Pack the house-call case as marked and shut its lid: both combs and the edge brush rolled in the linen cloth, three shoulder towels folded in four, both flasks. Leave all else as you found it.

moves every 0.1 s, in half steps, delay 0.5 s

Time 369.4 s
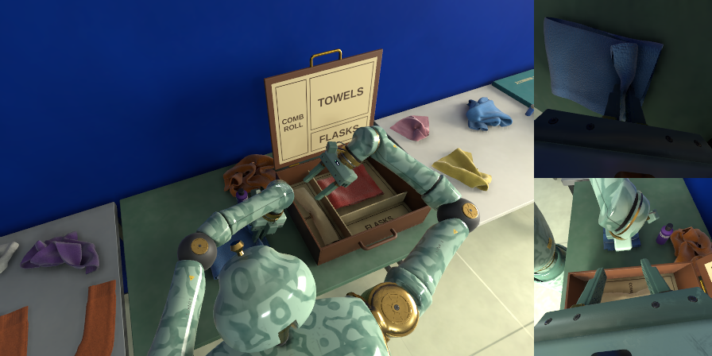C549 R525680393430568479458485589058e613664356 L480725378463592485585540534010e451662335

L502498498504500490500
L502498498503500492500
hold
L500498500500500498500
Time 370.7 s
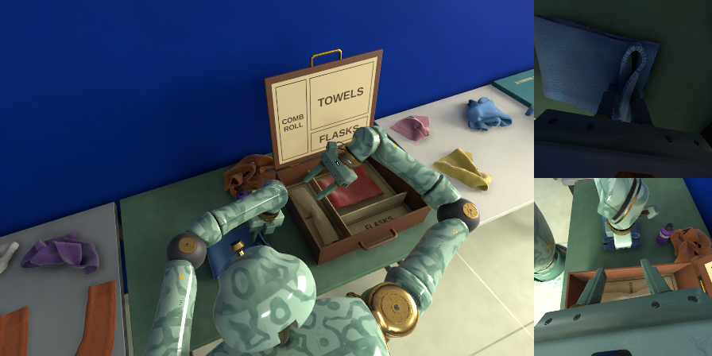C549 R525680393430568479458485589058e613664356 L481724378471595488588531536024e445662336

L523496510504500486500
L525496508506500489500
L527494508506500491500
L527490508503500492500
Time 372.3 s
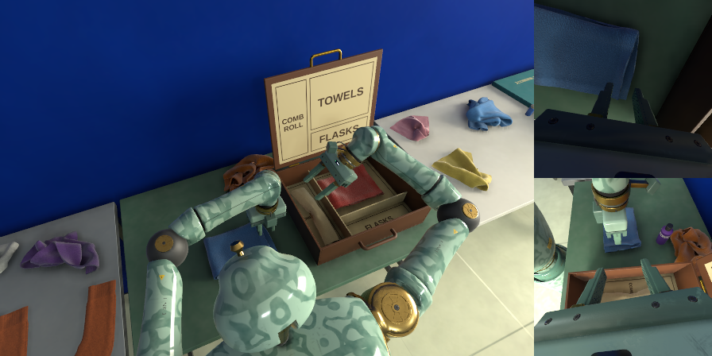C549 R525680393430568479458485589058e613664356 L488709377495600498593505537036e435655334

L457488475498500498500e453498478
L478494486e476494486
L493498495e493496495
Le500500500
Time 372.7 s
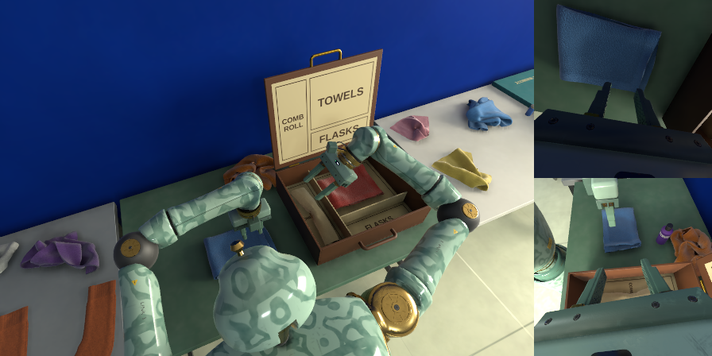C549 R525680393430568478458485589058e613664356 L477702369498600500593501537039e421649329

L498498498500500500500
hold
hold
R487500494499504496500 L485498494500500500503
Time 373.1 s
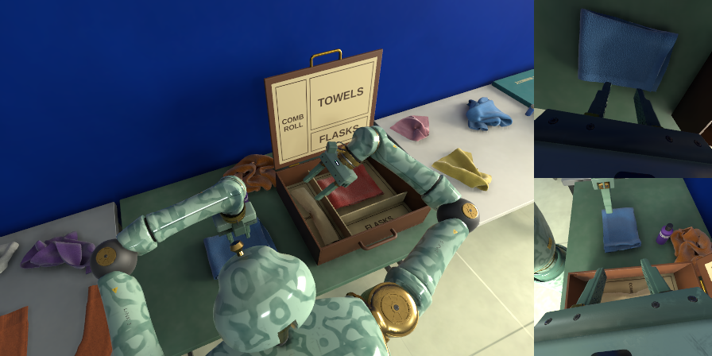C549 R525680393430568479458485589058e613664356 L470700365500600500593500537039e410649325

R469504489496510489500 L465496488500500500504
R448506484495516483500 L444492483
R434508479493522481500 L430490479
R432508479491524478500 L427490476
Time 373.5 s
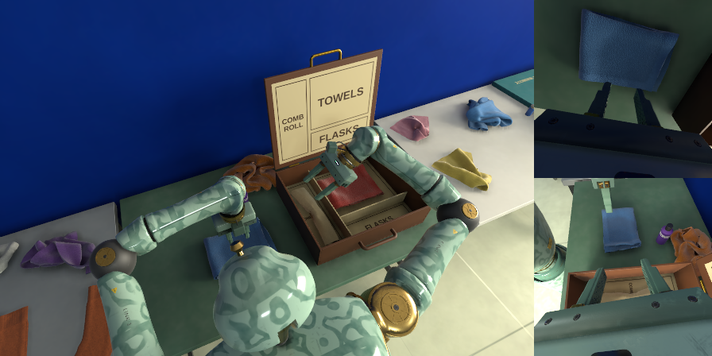C549 R525680393430568479458485589058e613664356 L469700365500600500593500537039e410649324

R436510480491524478497 L429490476500500502504
R439510478491524478500e451470531 L431490477
R441510478491524478500e445466530 L435490477e456508461
R443512479492524476500 L441490478
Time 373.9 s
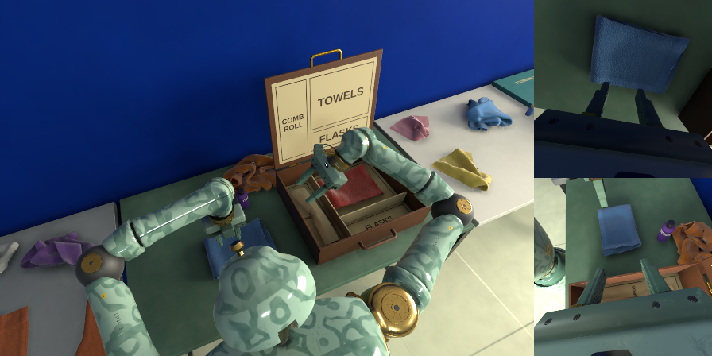C549 R517681391435574482465492593058e610663359 L461699362500600500593499537043e404648321

R444514481493526479500 L444490481498500500503
R449512480493526481500 L448488482500502500500
R453512478495526481497 L454490481500504502500
R454514483497528483500 L460490482502506502500
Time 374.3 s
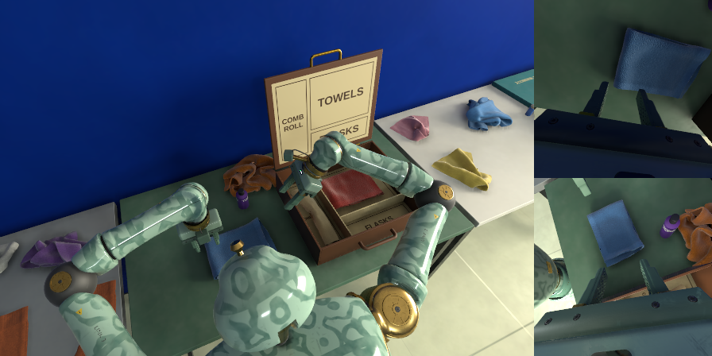C549 R503683386445583488482503598055e600658366 L446697357500600500593500537047e392648312

R456516483496530485500 L462490484502510502503
R458516483496532487500 L464490486502512502500
R460516484498532488500 L466490486502510502500
R460518484498530488500 L470492487502510502500
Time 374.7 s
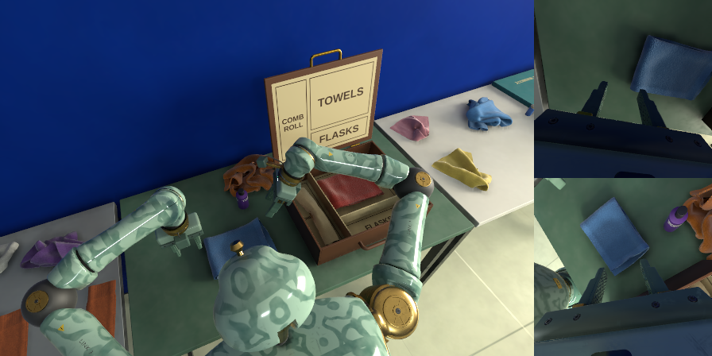C549 R492686382457590492501510600055e586652372 L434695353501600501593499536050e384649303

R462518484498530488500 L472492487502512502500
R462520484498532486500 L471492489502512502500
R464520484498530486500 L472490487502510502503
R464522484498530488500 L472490487502510502500
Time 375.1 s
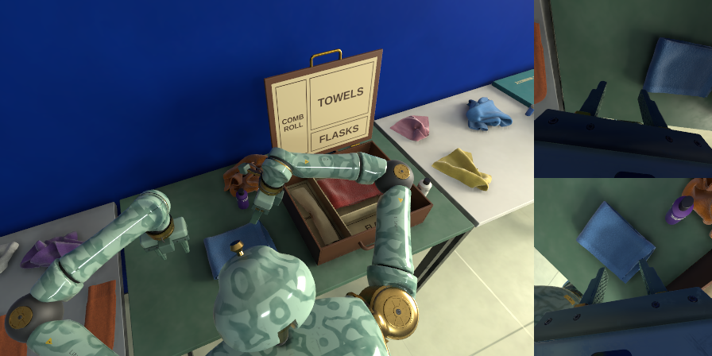C549 R482690379467594498525511596052e574647375 L426693350499600502596500529053e379650297

R466522484498530488500 L473490490504510501500
R468524485498532488500 L475492490504512501500
R468524485498530488500 L474492488502512502503
R468526485498530486500 L472490487502510502500
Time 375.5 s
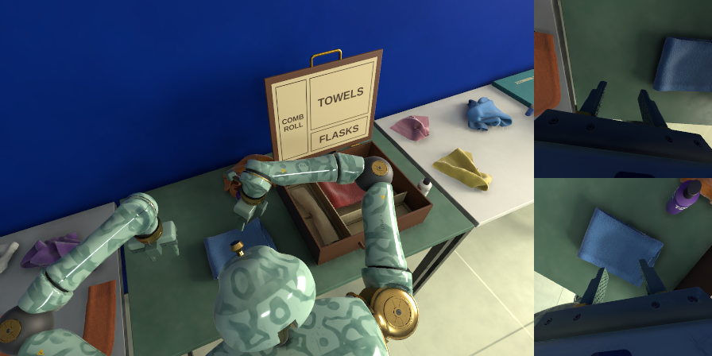C549 R474695376477597503548509587052e560644376 L419691348498600503598501521055e376651292

R468526485498530486500 L471490489502510502500
R466528482498530488500 L470490487502510502500
R466530482498530488500 L472490487502512502500
R466532484500526490500 L470490487502514502500
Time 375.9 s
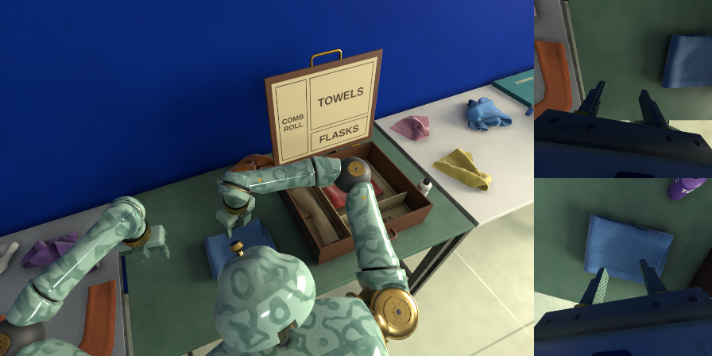C549 R466700373488599505567504574052e547643375 L413690346498600506599501513059e374652286

R466532486501520492500 L468490487500516502500
R470538487501518492500 L468490485500518502500e493514483
R470540485501518492500 L468490485500518502500
R474534488501514492500 L472492487500514502500
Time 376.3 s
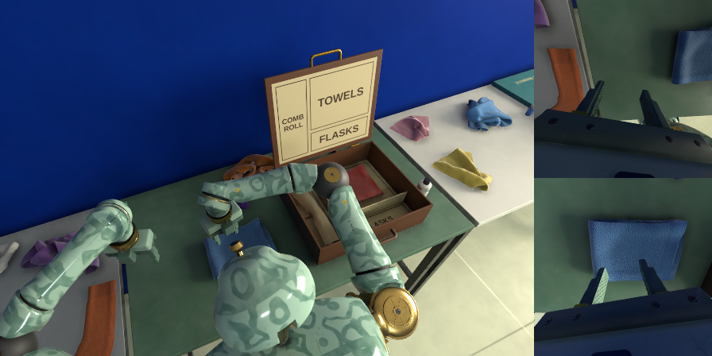C549 R459706369500600505582498557052e533644373 L407688343497600507600502505059e372653282

R481524491501510494500 L481494491500510502500
R492512497 L491496494
hold
hold
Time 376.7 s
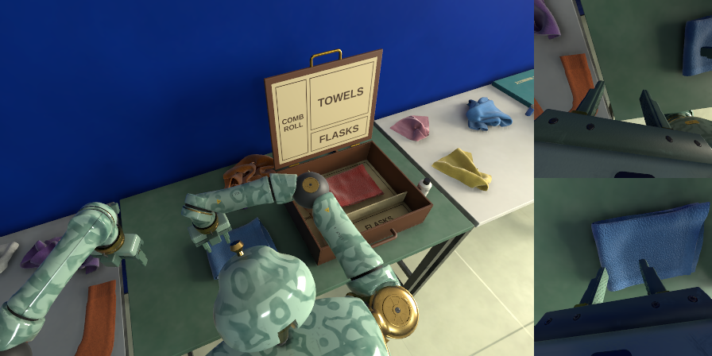C549 R452714367508600504590491543052e521648369 L400686340497600508600504492059e370655277

R500498498
R500500498
R499508496
R499516496
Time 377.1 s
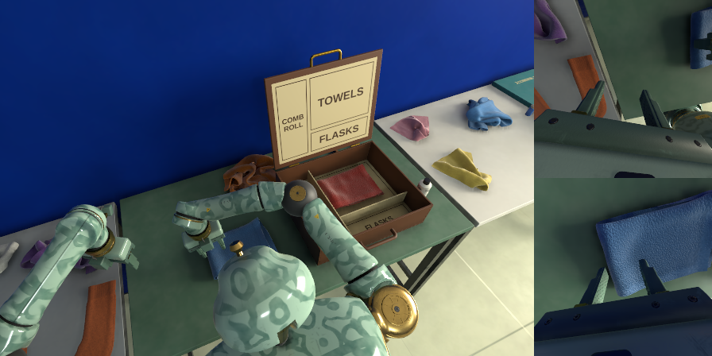C549 R448718365512599504592488537052e513652366 L396685339497600508599504486059e369656274

R497524493
R497528493
R499528496
R500524498
R500520500
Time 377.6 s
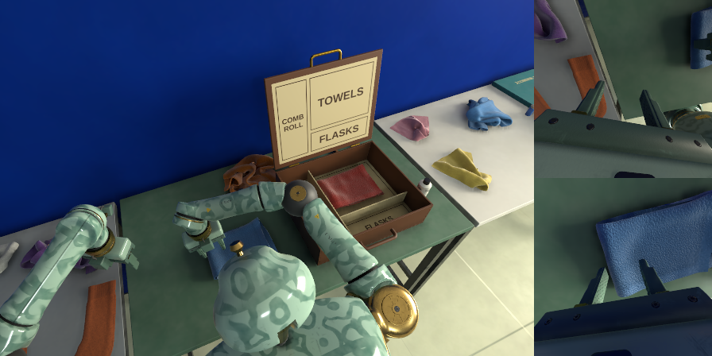C549 R448719365512599504592488537052e513653366 L396685339497600508599504486059e369656274

R500516500
R500512500
R500508500
hold
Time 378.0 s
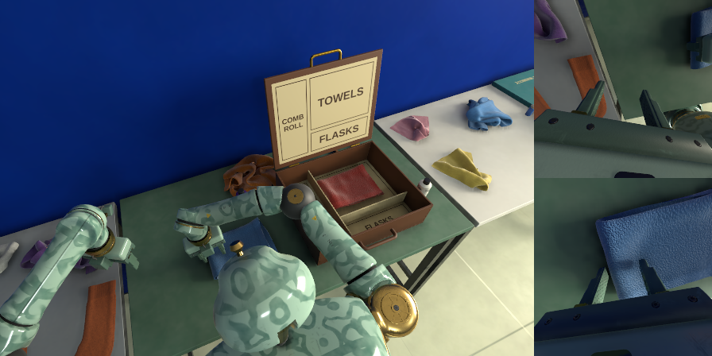C549 R448725364512599504592488537052e512656366 L396685339497600508599504486059e369656274

R502506500
hold
hold
R502506500500500502493
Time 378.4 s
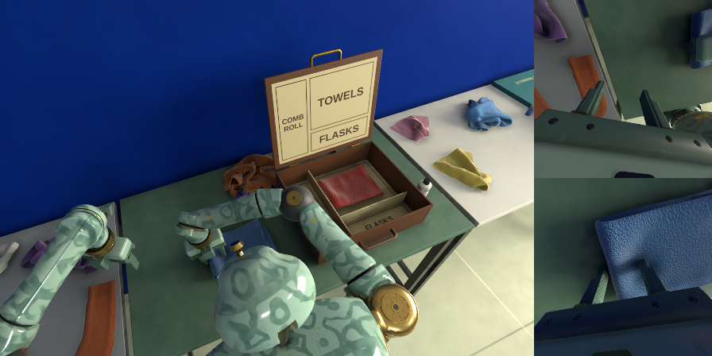C549 R448728364512599504592488537052e512658366 L396685339497600508599504486059e369656274

hold
hold
hold
R500506498500500502492
hold
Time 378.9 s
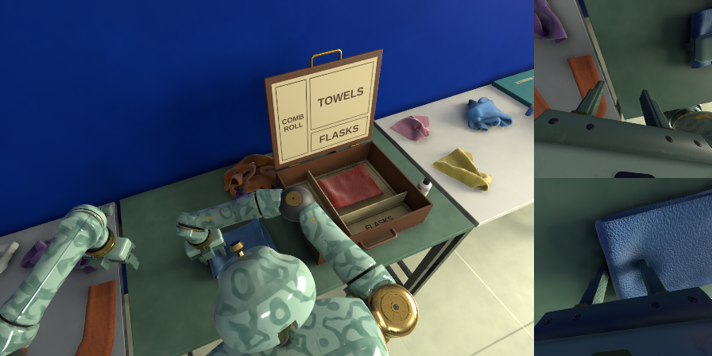C549 R448729364512599505592487537052e512658366 L396685339497600508599504486059e369656274

hold
hold
R500506500498500502492
hold
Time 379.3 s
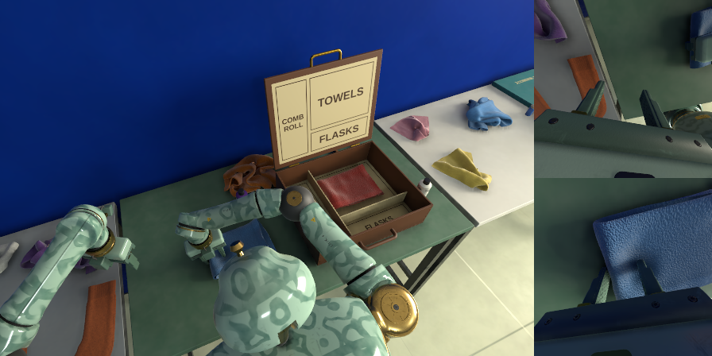C549 R448728364512599505592487537038e512658366 L397685339497600508599504486059e369656274

hold
hold
R498508498500500500490
hold
R498508498498500502500
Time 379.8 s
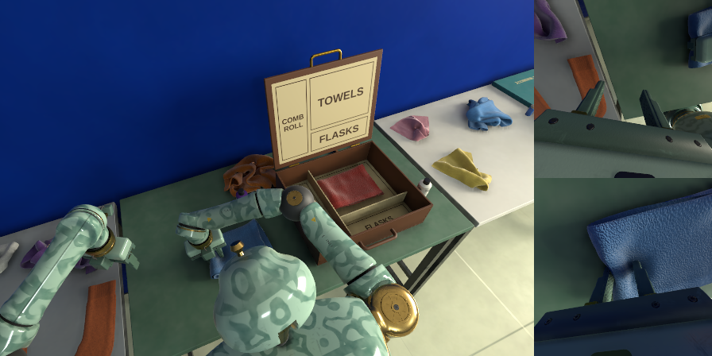C549 R448728364512599505592487537032e512658366 L397685339497600508599504486059e369656274

hold
R500508500498500502490
hold
R500508498500500502500
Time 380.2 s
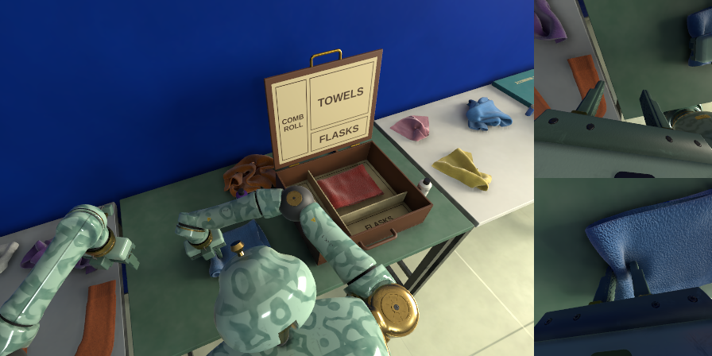C549 R448728364512599505592487537024e512658366 L397685339497600508599504486059e369656274

hold
R500508498500500502491
hold
hold
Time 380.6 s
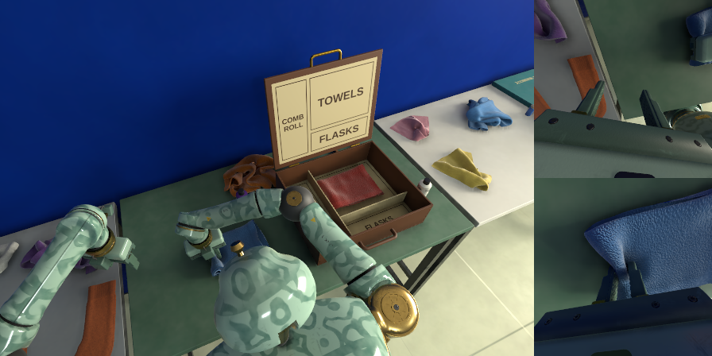C549 R448728364512599505592487537018e512658366 L397685339497600508599504486059e369656274

hold
R500510498498500500492
hold
R500510498498500502493
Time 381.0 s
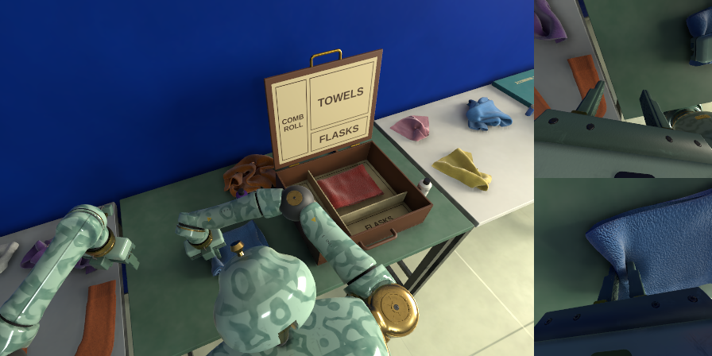C549 R448728364511599505592487537016e512658366 L397685339497600508599504486059e369656274

R500510498498500502493
R500510498498500500493
hold
hold
R500510498500498502500
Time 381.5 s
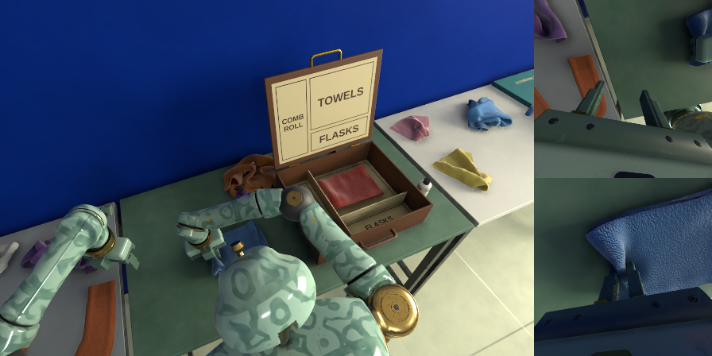C549 R448728364512599505592487537014e512658366 L397685339497600508599504486059e369656274

hold
hold
R504500501
R512488504500500500500
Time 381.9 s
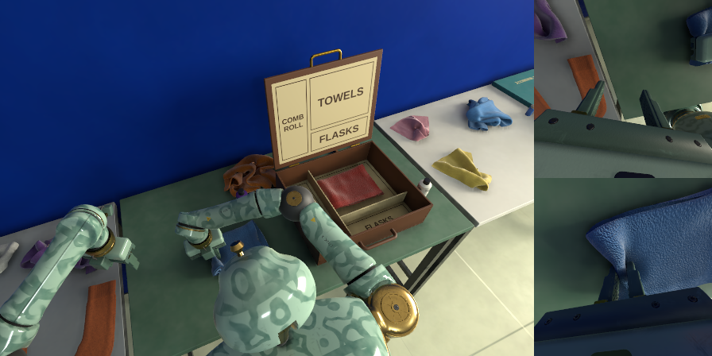C549 R448728364512599505592487537014e512658366 L397685339497600508599504486059e369656274

R521474507
R527460510502500500500
R530450513504500501500
R530450513504500499500
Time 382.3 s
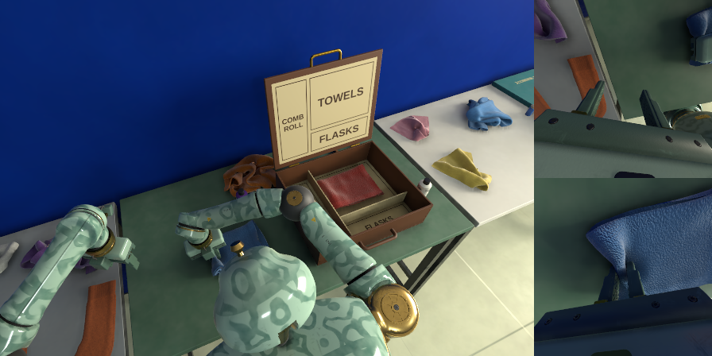C549 R448728364512599505592487537014e512658366 L397685339497600508599504486059e369656274

R533450511504500499500
R534448514504500499500
R536446514506500501500
R538446514506500501500
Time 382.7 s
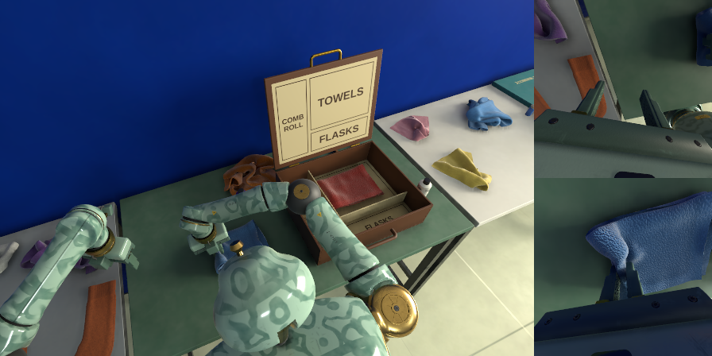C549 R452721366511599507592488537012e516654368 L396685339497600508599504486059e369656274

R540446515506500501500
R540444515504500501500
R542444515504500501500
R542444515506500501500
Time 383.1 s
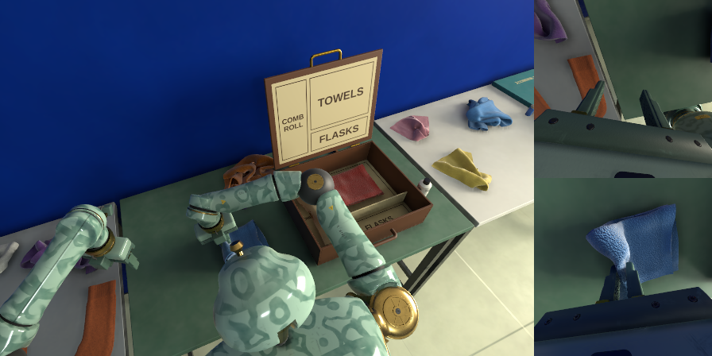C549 R459710369510599510592487537012e524646369 L396685339497600508599504486059e369656274

R540444516506500501500
R538444516506500501500
R538442514506500501500
R538440514
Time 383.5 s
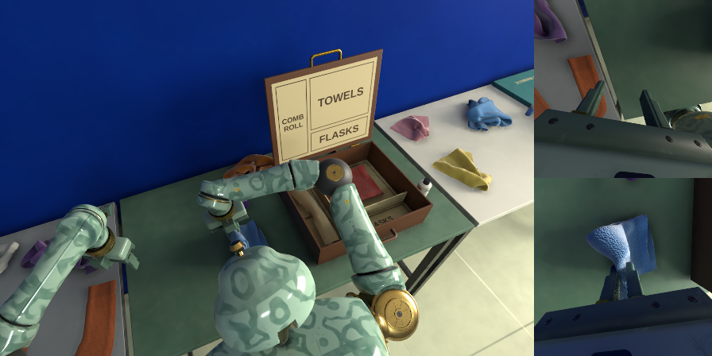C549 R467699373509599514592487536012e533638370 L396685339497600508599504486059e369656274

R534438516504500501500
R532438515504500501500
R534440516504500501500
R536442518506500501500
